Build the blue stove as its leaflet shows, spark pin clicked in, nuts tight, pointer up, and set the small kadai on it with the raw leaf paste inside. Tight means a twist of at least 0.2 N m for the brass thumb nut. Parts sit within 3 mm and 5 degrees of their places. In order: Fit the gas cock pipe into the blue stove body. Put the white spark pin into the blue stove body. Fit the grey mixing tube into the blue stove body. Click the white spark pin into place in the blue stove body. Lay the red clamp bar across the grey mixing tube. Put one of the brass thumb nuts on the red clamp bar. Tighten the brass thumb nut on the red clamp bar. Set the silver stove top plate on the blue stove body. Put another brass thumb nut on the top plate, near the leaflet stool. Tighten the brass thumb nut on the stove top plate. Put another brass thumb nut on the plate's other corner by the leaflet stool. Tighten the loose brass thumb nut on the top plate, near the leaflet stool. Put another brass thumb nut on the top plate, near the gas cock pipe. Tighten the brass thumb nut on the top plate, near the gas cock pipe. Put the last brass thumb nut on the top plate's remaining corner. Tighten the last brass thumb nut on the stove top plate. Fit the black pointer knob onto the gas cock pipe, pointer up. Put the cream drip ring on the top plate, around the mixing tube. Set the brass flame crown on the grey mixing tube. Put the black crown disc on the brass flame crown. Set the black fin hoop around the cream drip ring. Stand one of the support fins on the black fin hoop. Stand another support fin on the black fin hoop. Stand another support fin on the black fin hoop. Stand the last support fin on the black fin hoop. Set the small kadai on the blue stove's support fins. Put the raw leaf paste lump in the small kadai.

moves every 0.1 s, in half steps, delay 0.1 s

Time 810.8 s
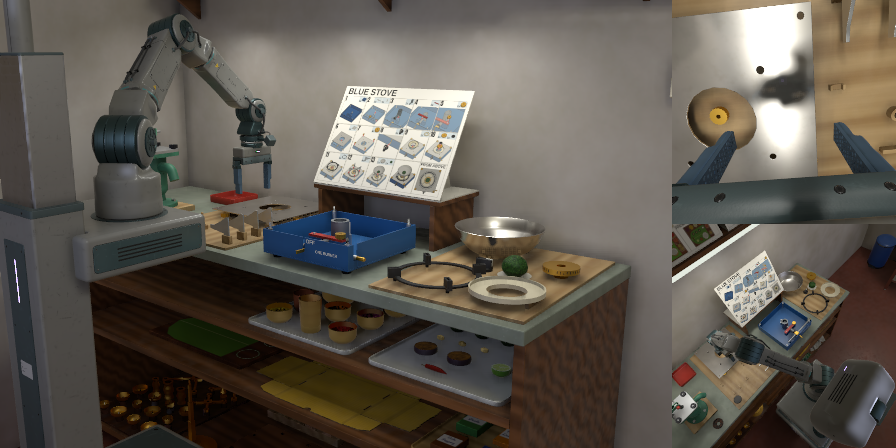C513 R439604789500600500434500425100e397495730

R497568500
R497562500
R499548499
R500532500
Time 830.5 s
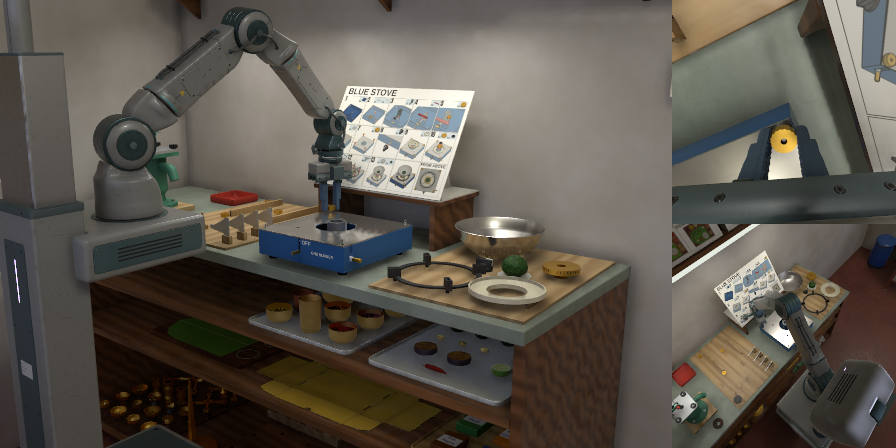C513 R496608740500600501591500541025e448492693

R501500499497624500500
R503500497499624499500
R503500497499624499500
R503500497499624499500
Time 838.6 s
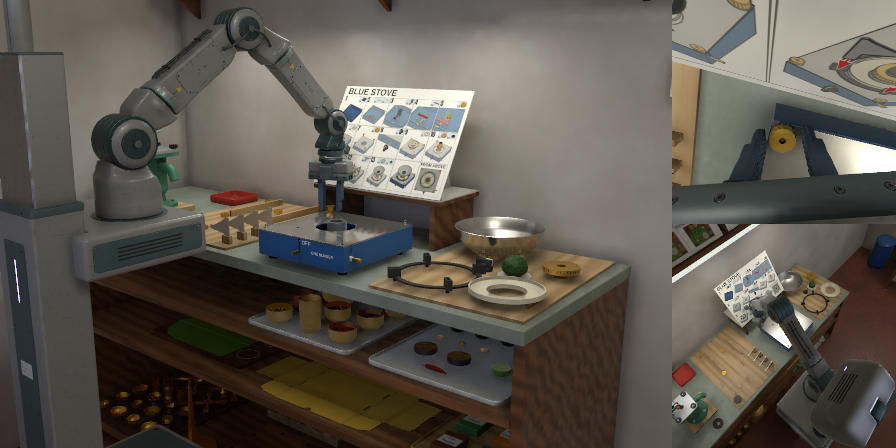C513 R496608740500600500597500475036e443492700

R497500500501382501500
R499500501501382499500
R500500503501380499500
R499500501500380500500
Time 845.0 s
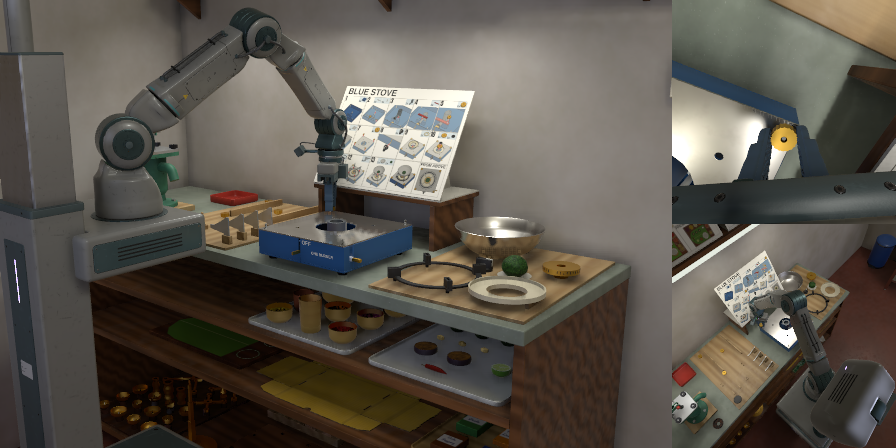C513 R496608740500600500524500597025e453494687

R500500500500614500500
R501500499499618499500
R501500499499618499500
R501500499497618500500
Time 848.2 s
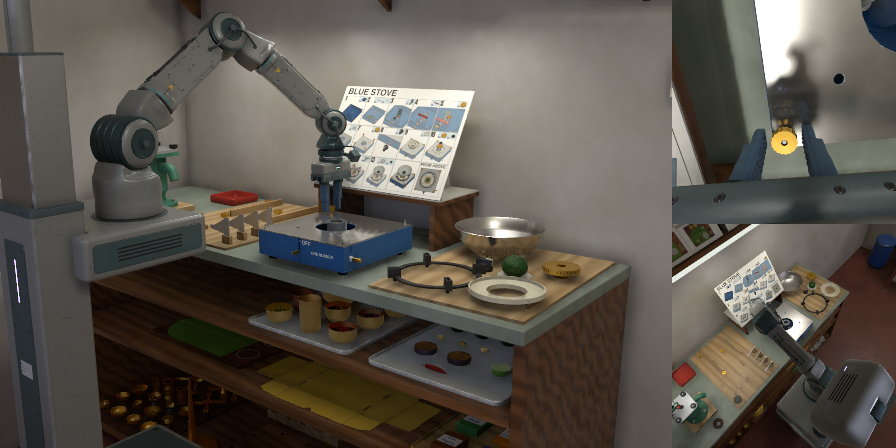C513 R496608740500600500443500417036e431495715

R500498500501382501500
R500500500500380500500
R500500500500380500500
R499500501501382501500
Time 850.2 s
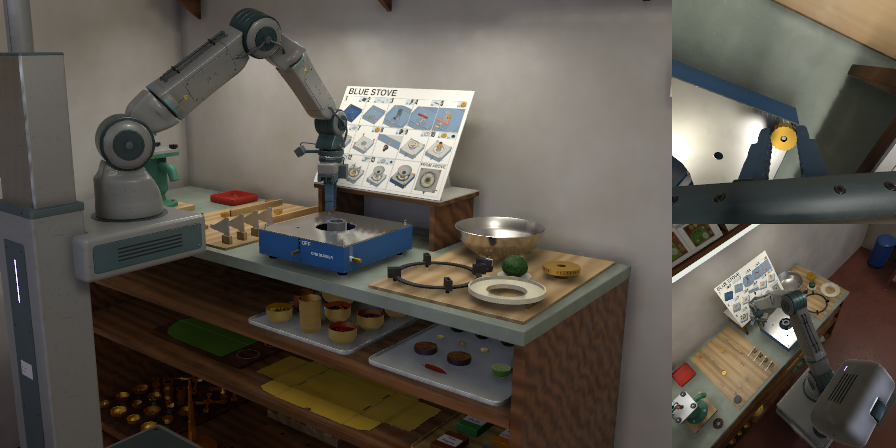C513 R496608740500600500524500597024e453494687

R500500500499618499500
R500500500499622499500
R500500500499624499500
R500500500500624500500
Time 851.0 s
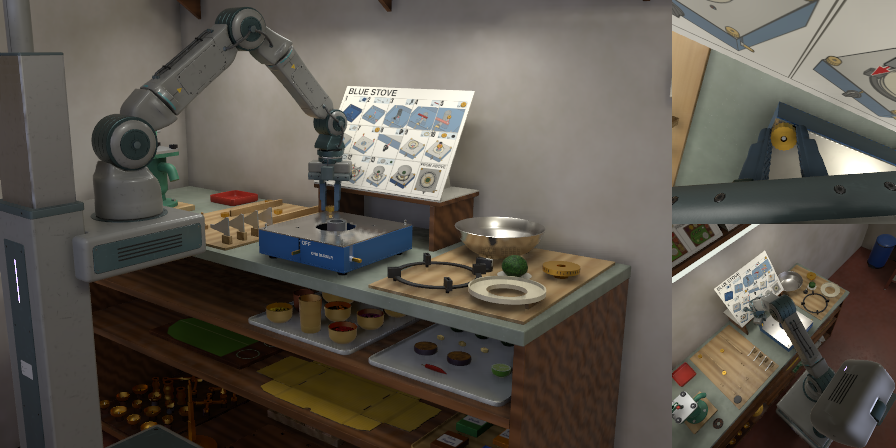C513 R496608740500600500595501469024e443491699

R504500498499624499500
R504500498499616499500
R506500497499574499500
hold
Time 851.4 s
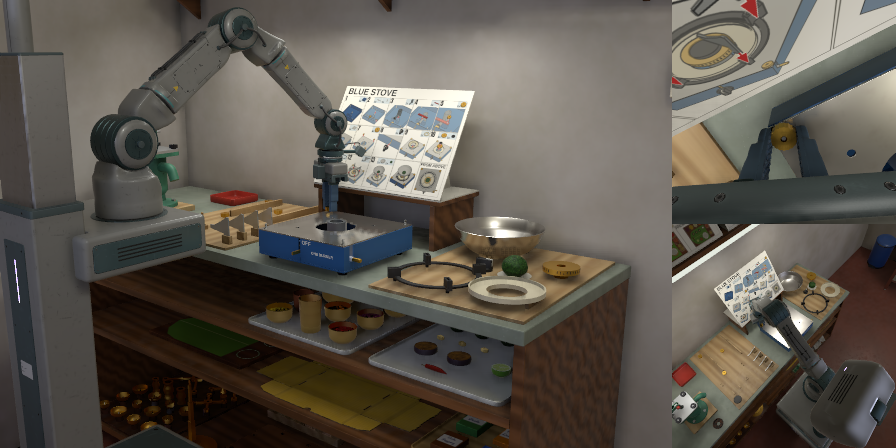C513 R496608740499600500538500407024e438492706

hold
R506500497500500500500
hold
hold
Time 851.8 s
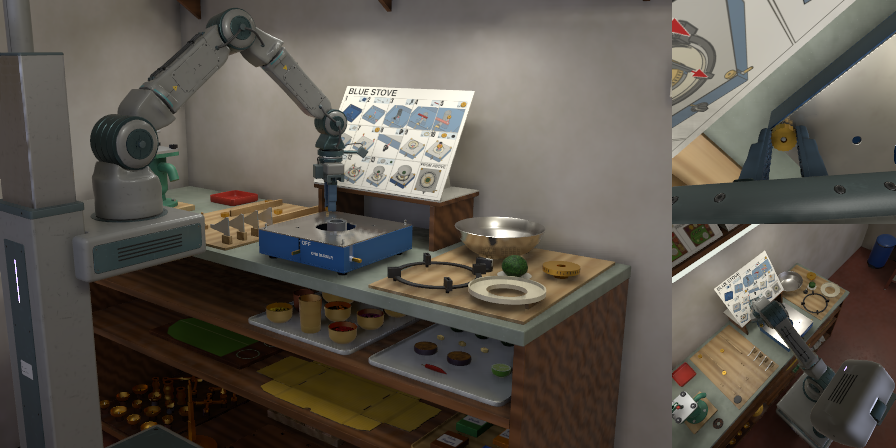C513 R496608740499600500526500403024e437493707

R503500497499520499500e489502512
R503500497499542499500
R504500496499552499500
R504500496499552499500
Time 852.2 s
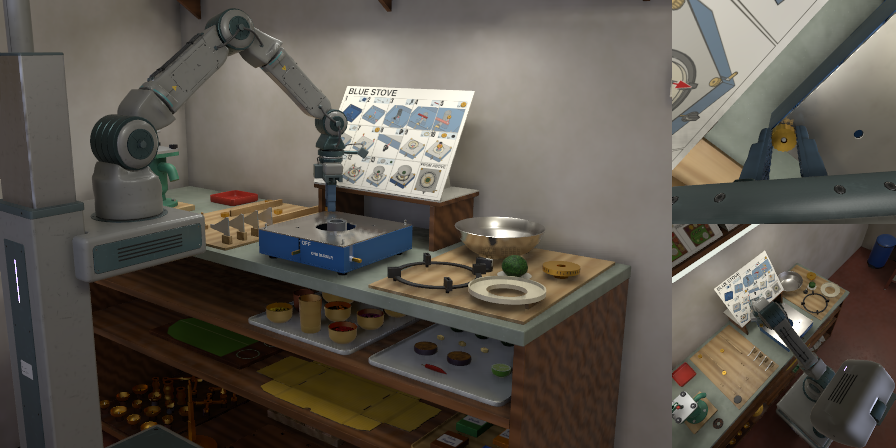C513 R496608740499600500511501401023e436493709

R504500496499552499500
R504500496499552499500
R504500496499552499500
R503500497499552499500
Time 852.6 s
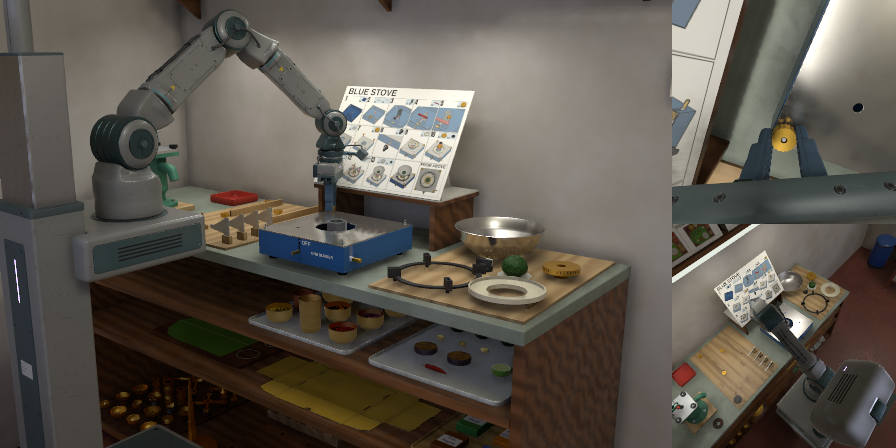C513 R496608740499600501474501404023e433494712

R503498497499552499500
R503498497497552500500
R503498497497554500500
R503498497499554499500
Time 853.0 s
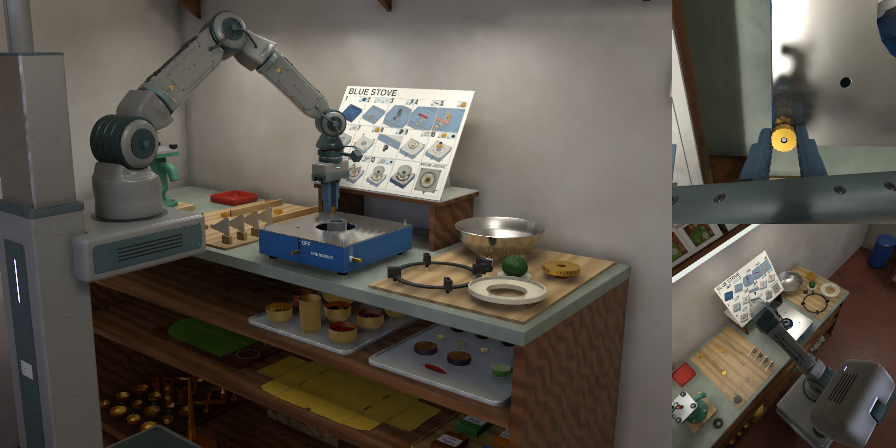C513 R496608740500600501440500420023e431495715

R503498497499554499500
R504498496499550499500
R500500500500486500500
hold
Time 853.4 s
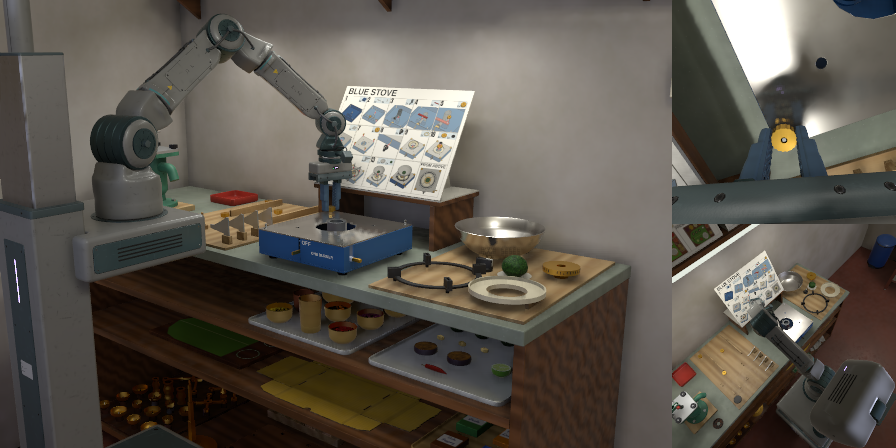C513 R496608740500600501415500447023e429497718

hold
hold
hold
R501500499500498500515
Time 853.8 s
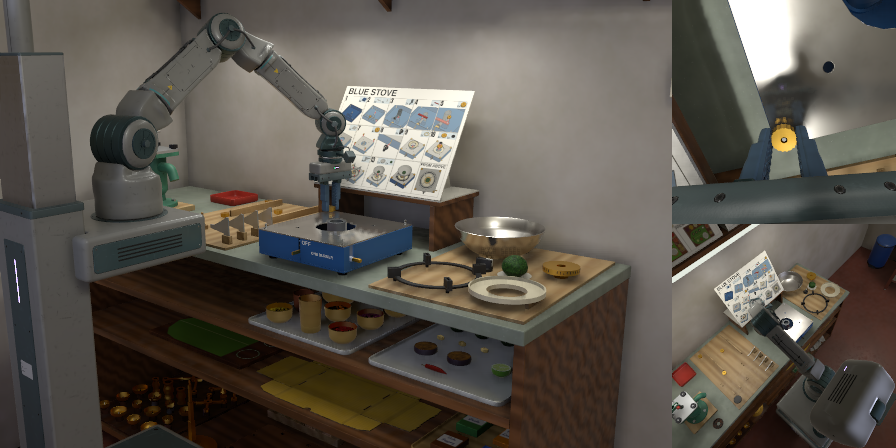C513 R496608740500600501423500436023e430496717

hold
hold
hold
R499488501
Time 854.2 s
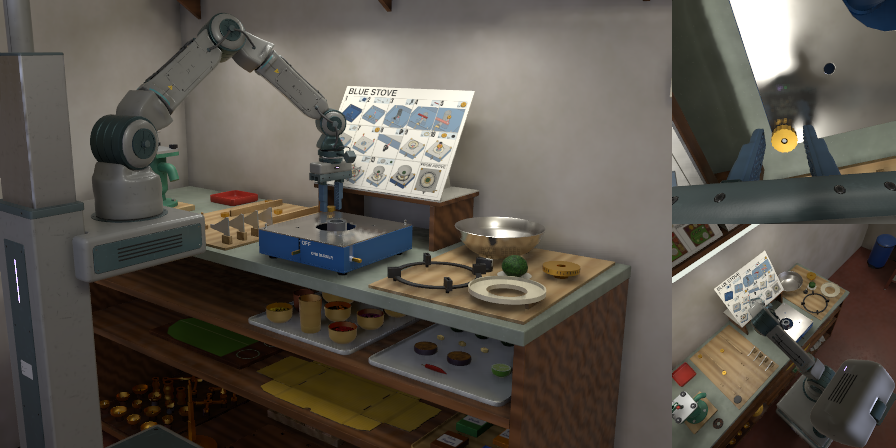C513 R496608740500600501424500435038e430496717

R499460501
R485446510500488500500
R453464532500464500500
R421492557500442500504
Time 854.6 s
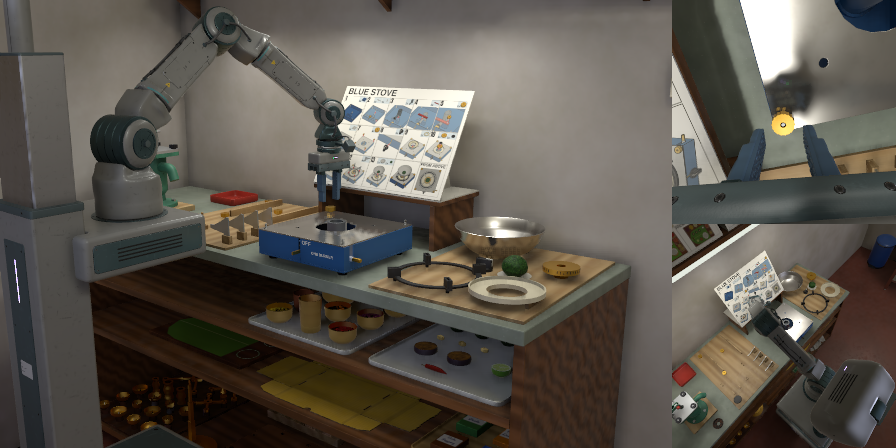C513 R494600741500600501428501431038e427492715

R403510573500428500500
R403516578500424500500
R409518587500424500500
R419518597500426500500
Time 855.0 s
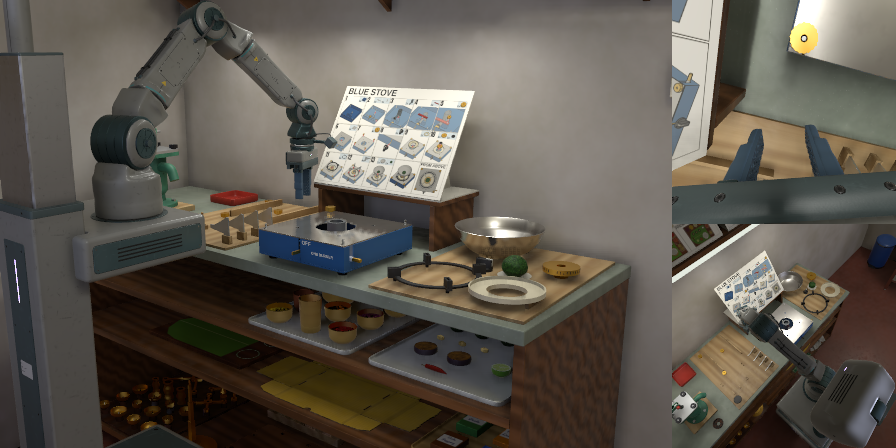C513 R475602757500600501471501404042e419488717

R433516608500428500500
R447516616501430501500
R460516620501434501500
R466516622500438500500
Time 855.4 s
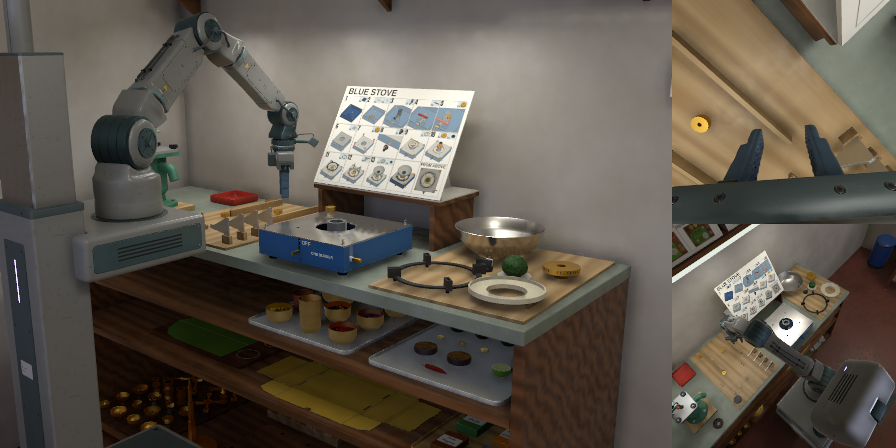C513 R461605779500600500522501403042e415494723

R470516624501438499500
R474518611503446500500
R482524577501462501500
R491524544500478500500
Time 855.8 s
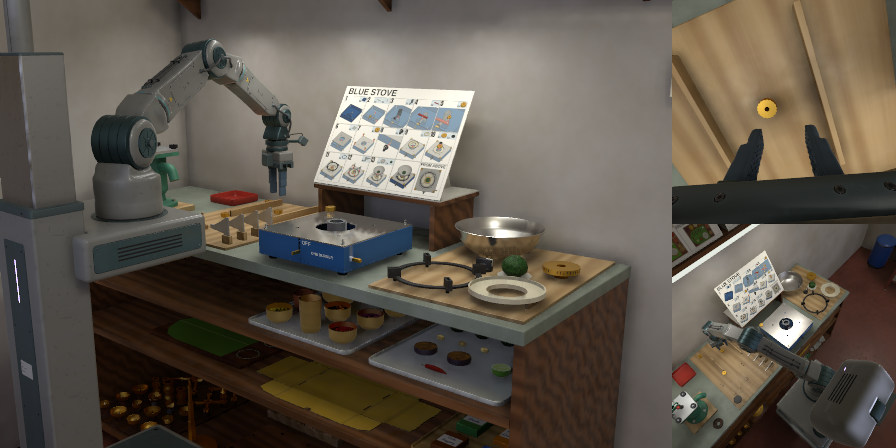C513 R455609803500600500559500420042e416510733

R496516518
hold
hold
R504528501
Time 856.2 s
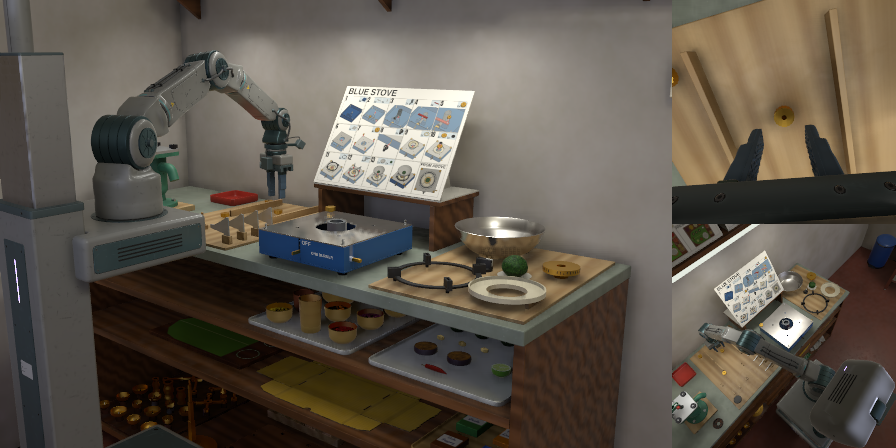C513 R454612807500600500564500423042e416517736

R504554504
R504560501500502500500
R501544501
R500528500
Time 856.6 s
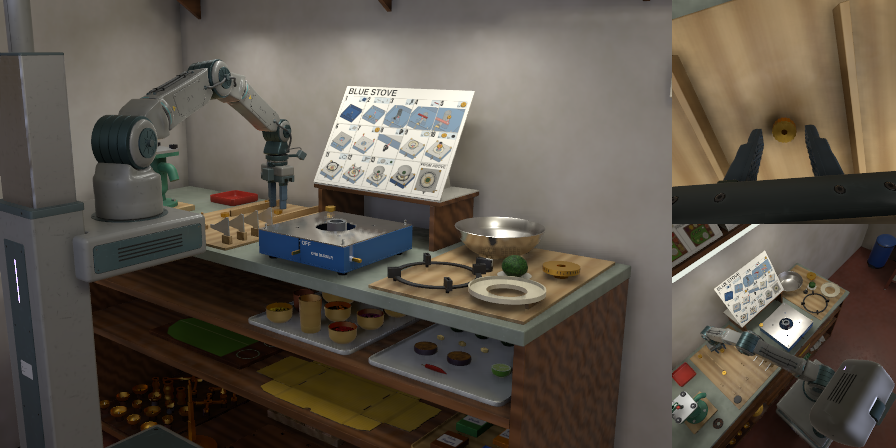C513 R455621807500600500564500423042e418522738

R500518500
R500508500
hold
hold
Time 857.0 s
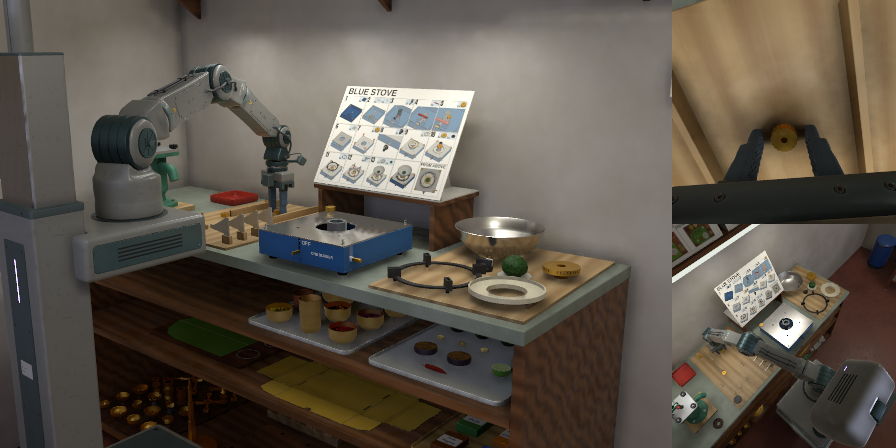C513 R455625807500600500564500423042e418525739

R500500500500500500460
R501500499500500500460
R501500499500500500474
hold
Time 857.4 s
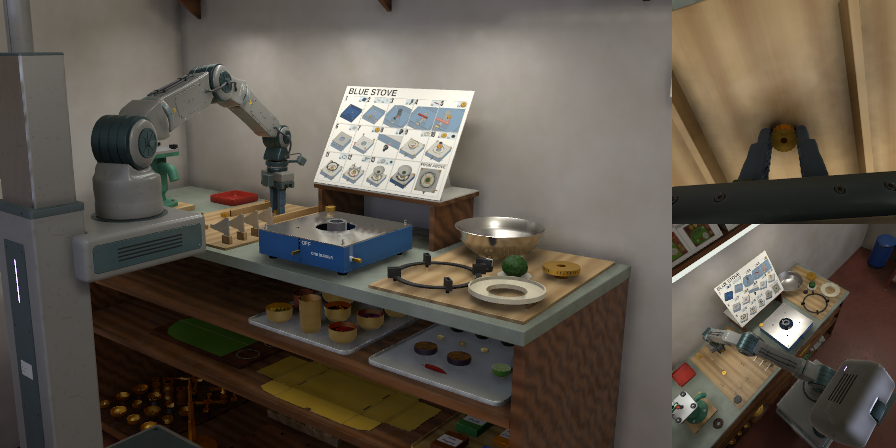C513 R455625807500600500564500423024e418525739

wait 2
R500464500
R501428496500498500500
R509410467500486500500
R520424430500470500500e505406457
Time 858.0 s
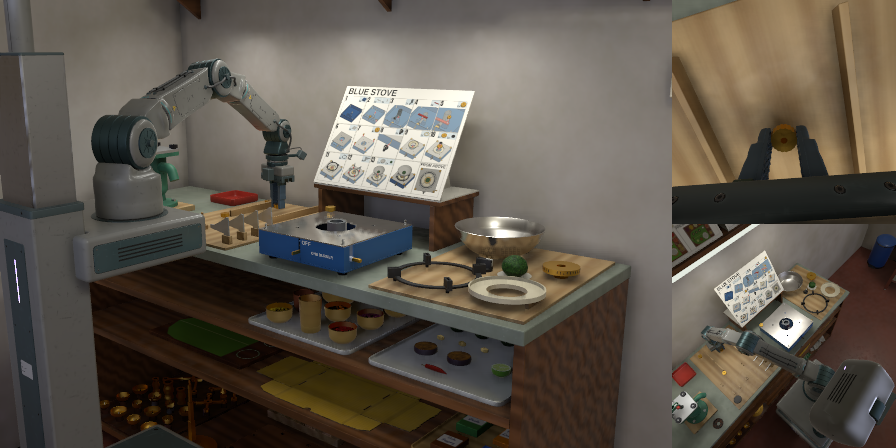C513 R455618807500600501564500423024e417520737

R532446397501456501500e514400442
R537468378500446500500e528410433
R547482370499440501500e539424427
R557484371499436501500
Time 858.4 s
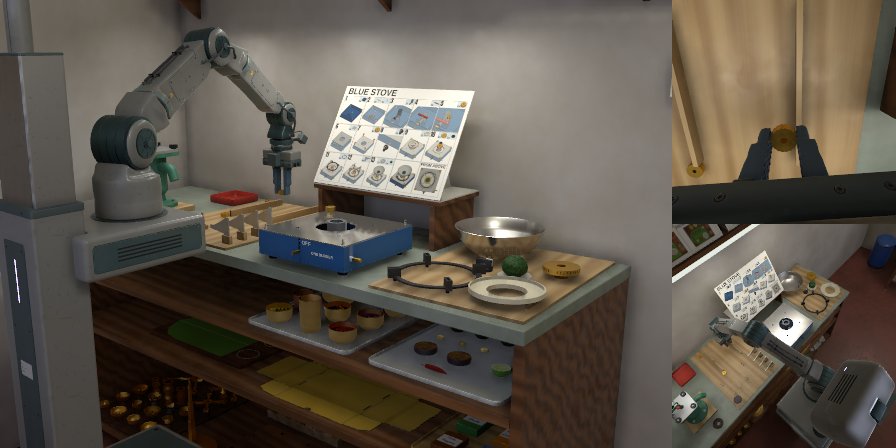C513 R461606788500600501583501444024e420500725

R569484378500434500500
R578482387500434500500
R590482395500432500500
R597482402500430500500
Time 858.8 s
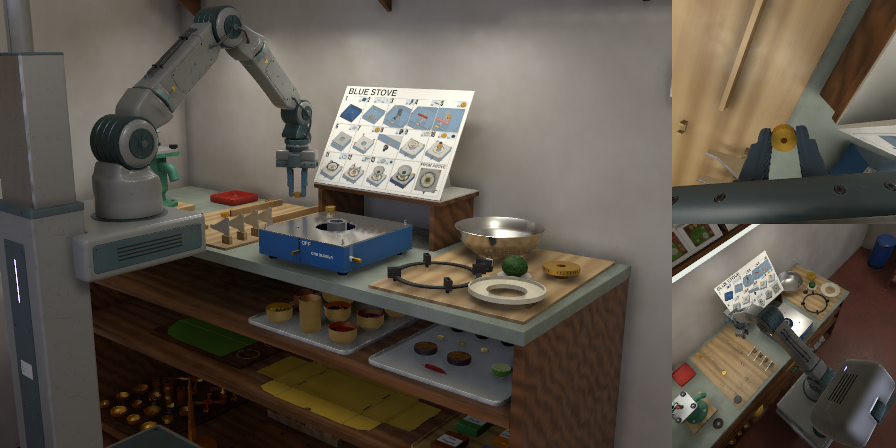C513 R475603763500600501599500488024e431489709

R601482403500430500500
R601482406500430500500
R603482407500430500500
R603482407500430500500
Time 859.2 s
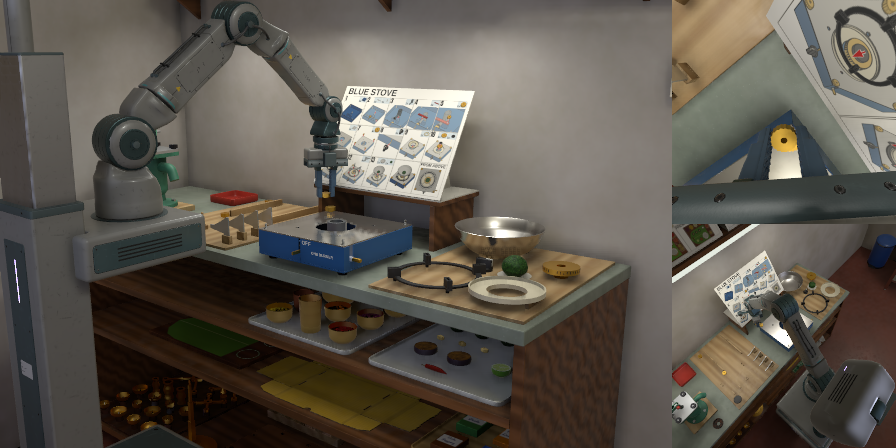C513 R495599742499600501593500537024e444488694

R604482406500432500500
R603482404501432499500
R603482407501430499500
R600486407500430500500
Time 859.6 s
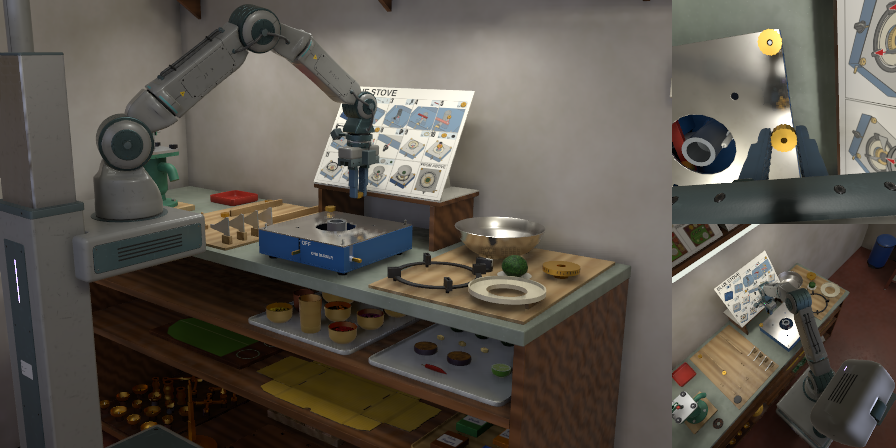C513 R517595723499600500564500577024e455492679

R597496413500434500500
R586512422501442499500
R557534449501460499500
R526548475500480500500
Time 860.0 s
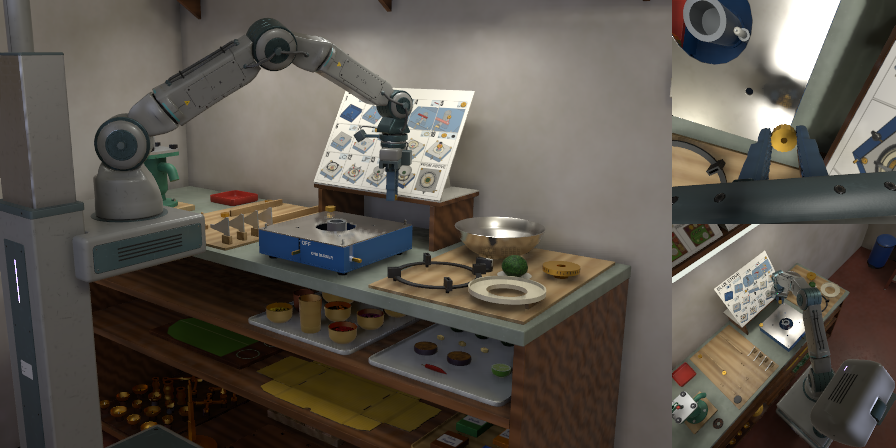C513 R537594704499600500523500597024e465501667

R507536496
hold
hold
hold
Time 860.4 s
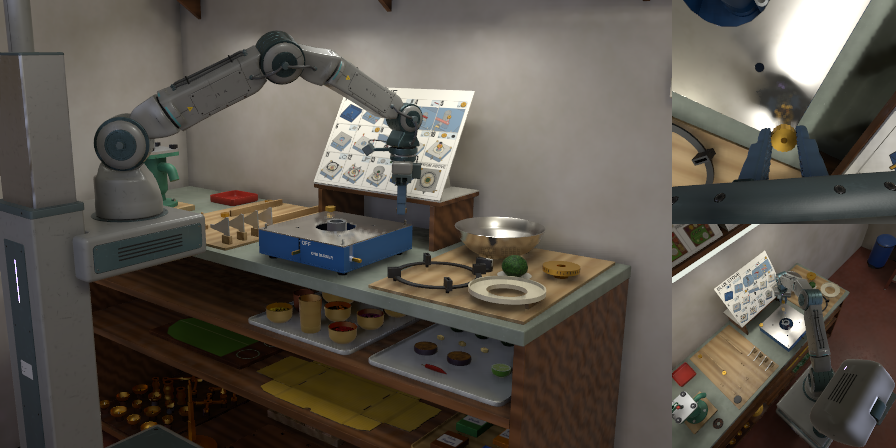C513 R540601701499600500514500599024e468507666

hold
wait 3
R499500501
hold
hold
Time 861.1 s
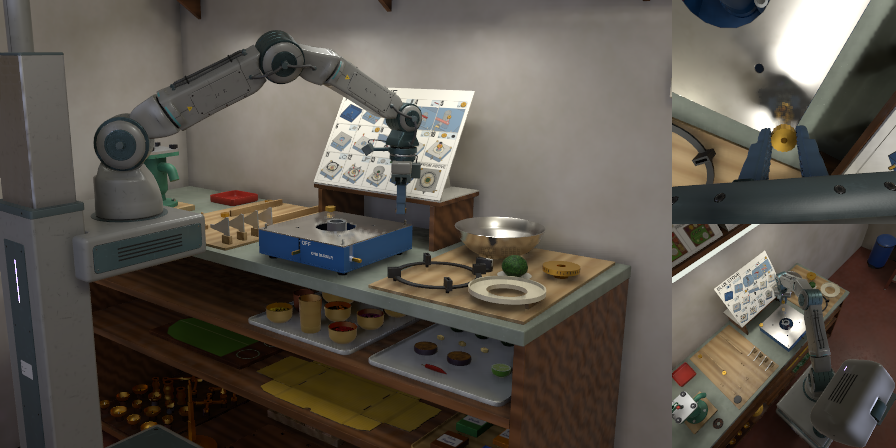C513 R540601701499600500514500599024e468507666

R500498500
R504500498
R513504495
R515510493
R515510493501500499500
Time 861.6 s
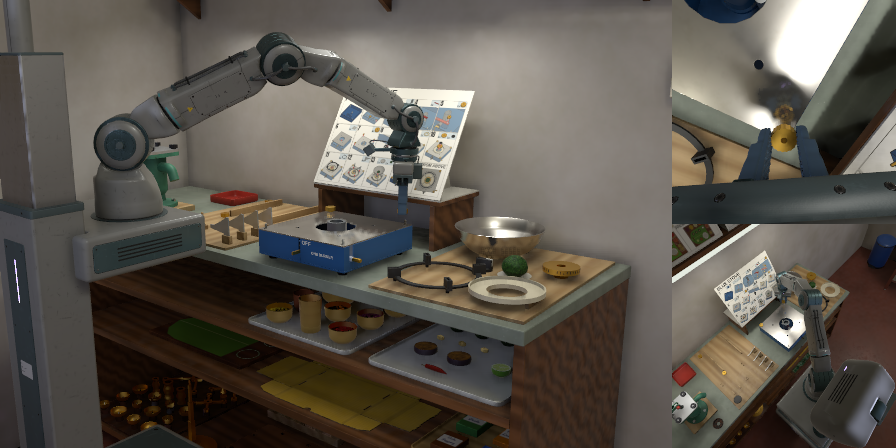C513 R542602701499600500514500599024e469508666

R510510496
R504510498
R500510500
R500510500
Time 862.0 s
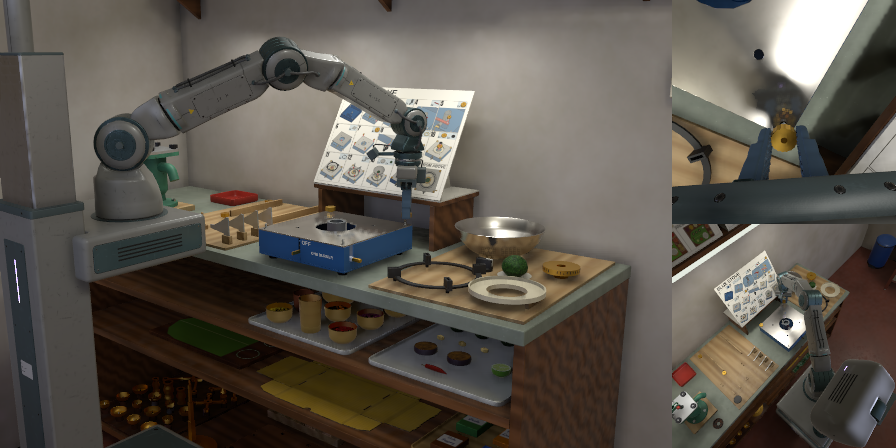C513 R543604700500600501514499599024e470510666

R500508500
hold
hold
R500508500500546500500
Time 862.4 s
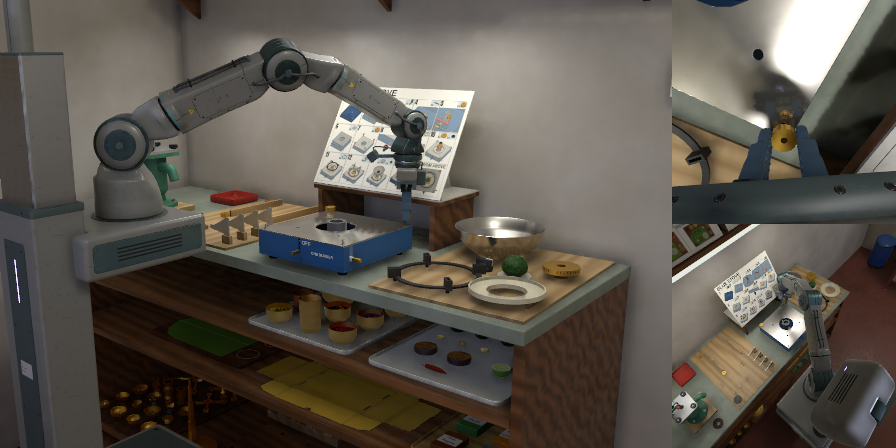C513 R543605700500600500514500599024e470511666

R500512500499594501500
R499512501499618501500
R499510501499620501500
R499510501499622501500
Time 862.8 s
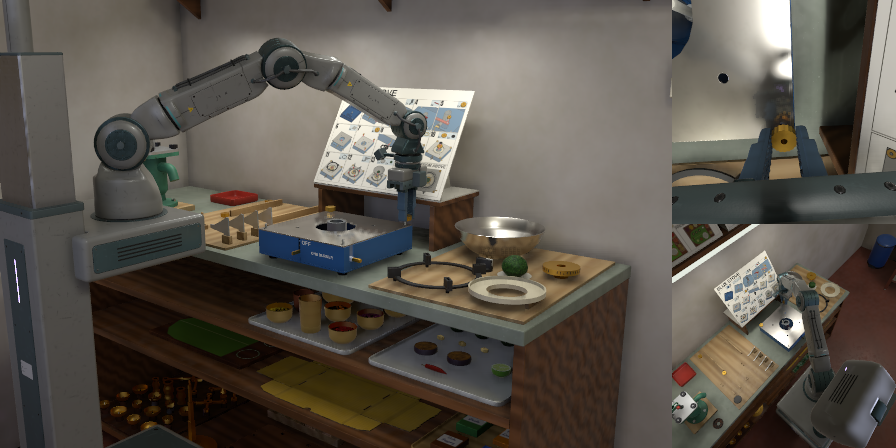C513 R543605700500600501570499572023e470510669

R500512500499622501500
R501504499497620500500
R504498498499620499500
R504498498499620499500
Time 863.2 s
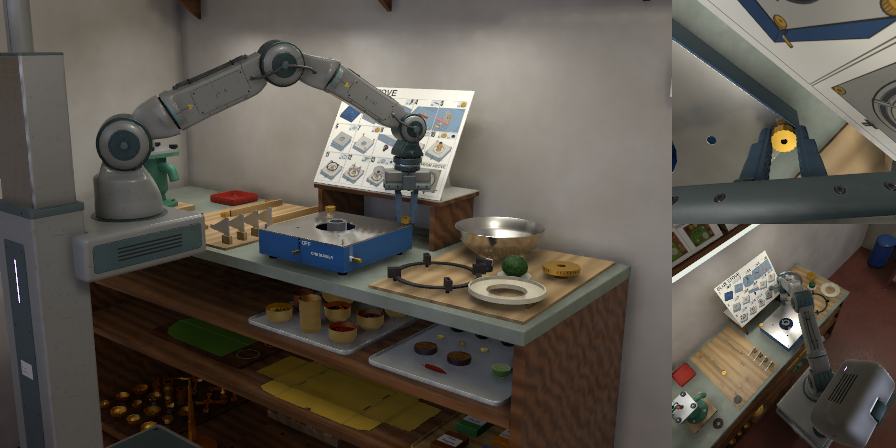C513 R543607700499600500600501494023e468510675

R504498498499620499500
R504498498499620499500
R504498498499620499500
R504498498499620499500
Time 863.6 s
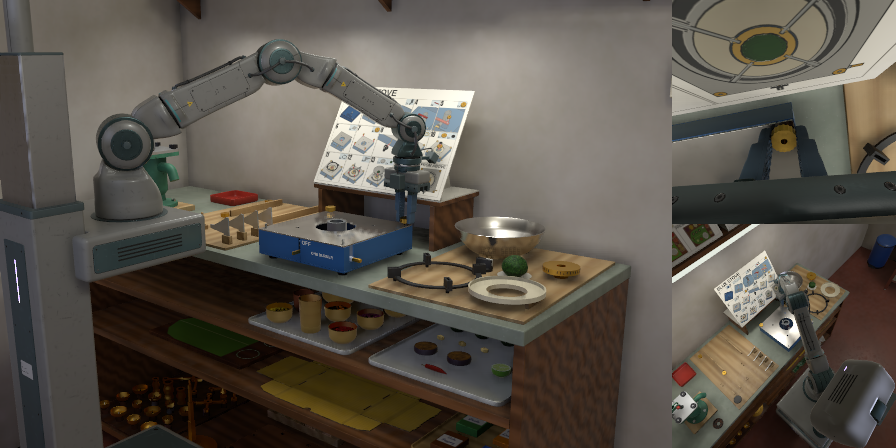C513 R543607700499600500561501420023e466510681

R504498498499620499500
R506498497499620499500
R506498497499620499500
R506498497499620499500e489510534
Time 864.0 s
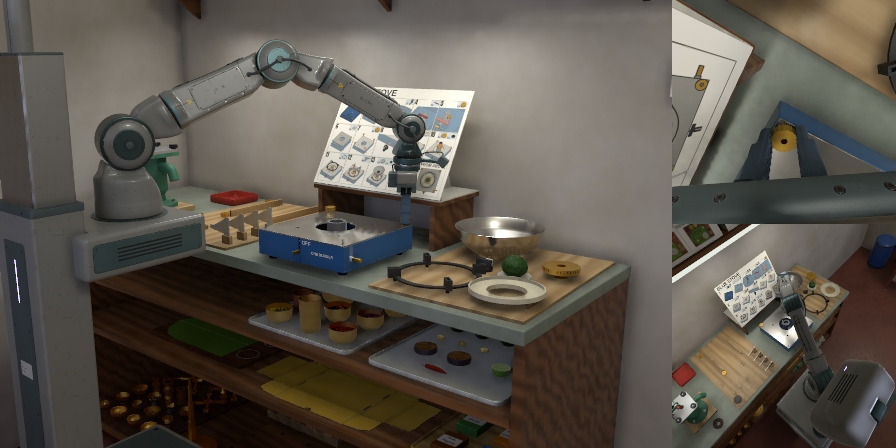C513 R543607700499600501480500402023e465511687

R506498497497620497500
R504498496497620497500
R506498494499612499514
R506498494499574499513
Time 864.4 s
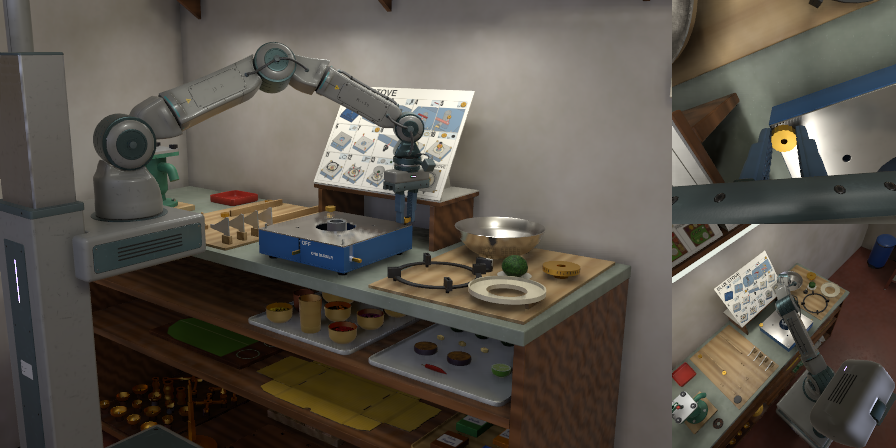C513 R543607701499600501413500451023e463513693

hold
hold
R499500501500492500500
R500500500500454500500
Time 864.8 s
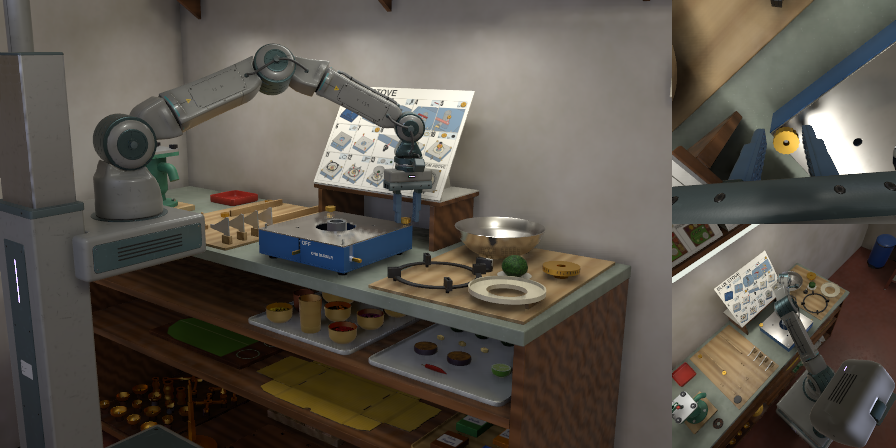C513 R543607700500600500404500471036e462514695

R500500500500410500500
R500500500501388499500
R499500501503384500500
R499500501501384501500
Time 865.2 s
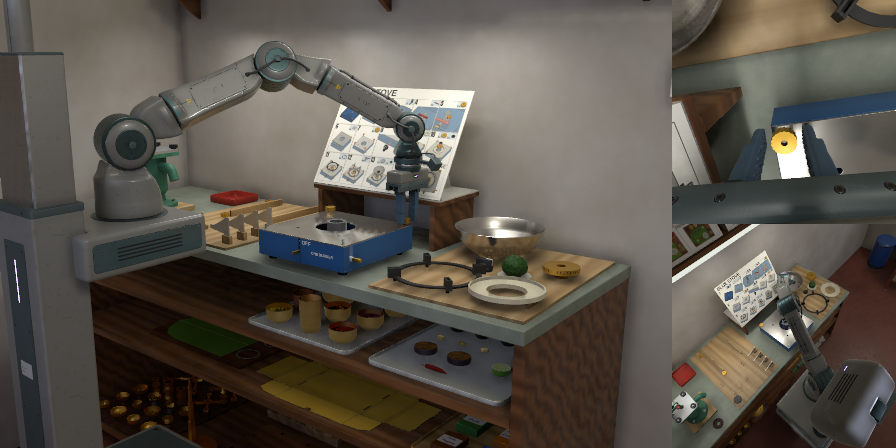C513 R543607700500600500439500421036e463513692

R500498500500382500500
R500500500501382499500
R500500500501384499500
R500500500500384500500
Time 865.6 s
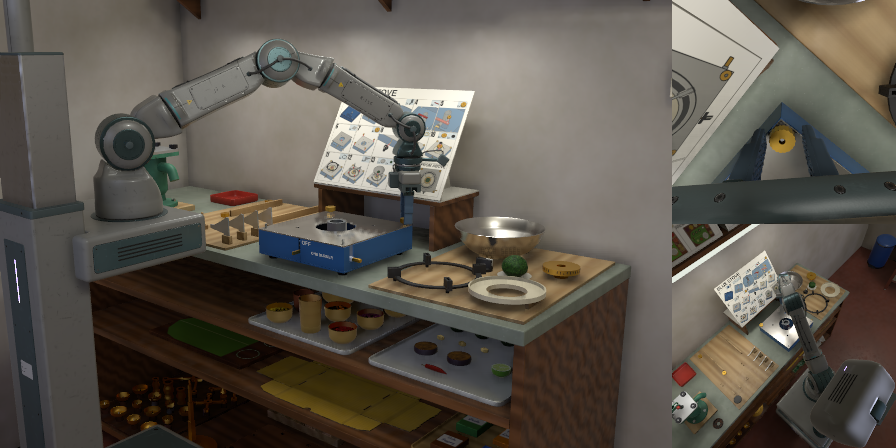C513 R543607700500600501519501402036e465511686

R499500501500382500500
R499498501501382501500
R500498500501384499500
R500500500501384499500
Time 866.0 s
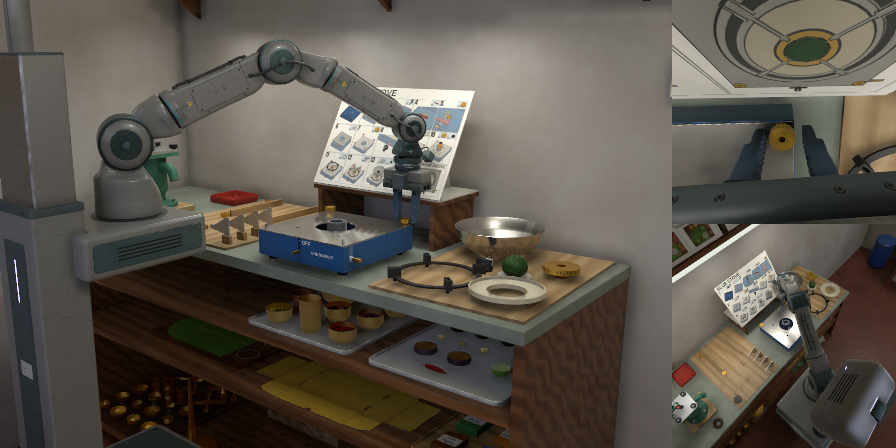C513 R543607700499600500586501449036e466510680

R499500501500384500500
R500500500500384500500
R500500500503384500500
R500500500503384500500
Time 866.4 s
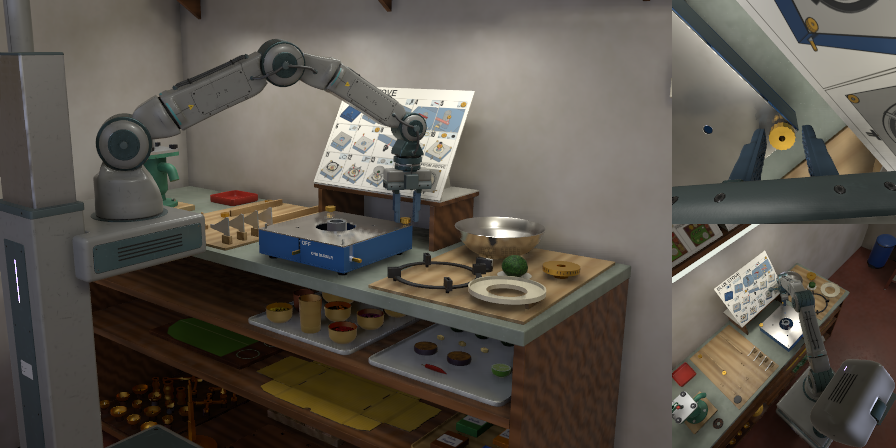C513 R543607700500600500596500529036e468510674

R500500500501382499500
R500500503500382500500
R499500501500392500464
R500500500501430499500
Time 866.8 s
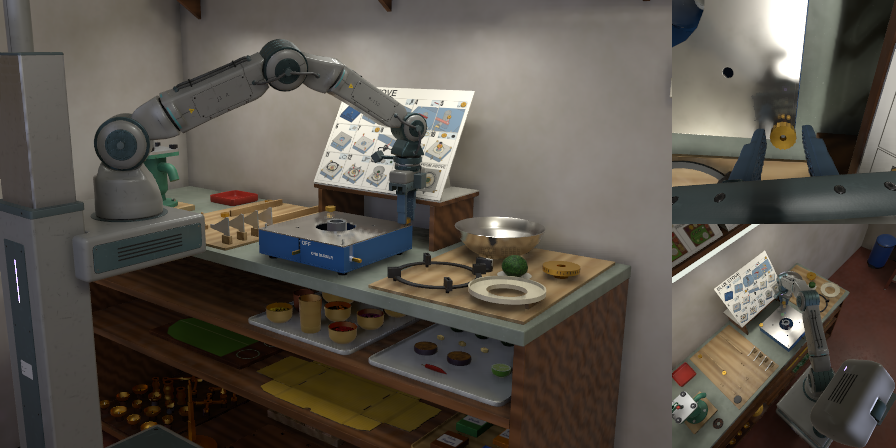C513 R543607700499600500542500591036e470511668

hold
R500500500500496500500
hold
hold
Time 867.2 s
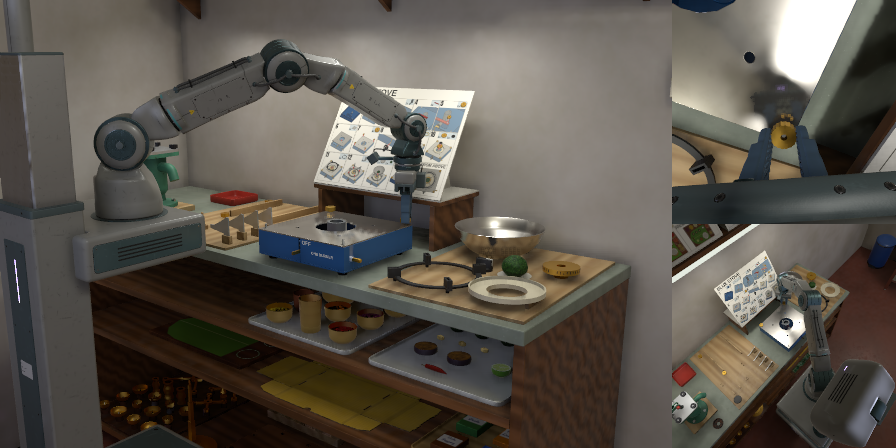C513 R543607700500600500523500597024e471511666

R500500500500546500500e495496517
R500500500500592500500
R500500500499616501500
R500500500499618501500
